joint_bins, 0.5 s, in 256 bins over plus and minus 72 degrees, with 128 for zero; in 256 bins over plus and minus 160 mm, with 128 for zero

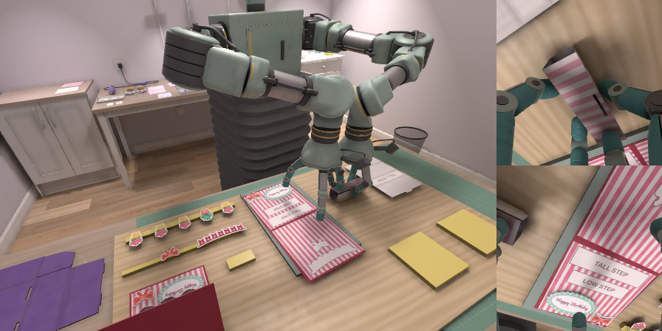R joints 94 24 -111 99 -116 88 -38, 492 -116 65, 0 -7 -100, -6 -100 7, 142, tips 0 -81 147, 70 40 147, -70 40 146. L joints 84 13 -101 90 -123 92 48, 488 7 38, 0 0 -100, 100 -6 0, 43, tips 0 30 147, 25 -15 147, -25 -14 147. Torso joints 376. Base. Camera 850 -472 459, -76 37 -53, 47 88 -6

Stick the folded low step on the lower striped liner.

128 128 128 128 128 128 128 255 128 128 128 128 128 128 128 128 128 128 128 128 128 128 128 128 26 128 121 126 122 133 126 135 133 126 128 128 128 128
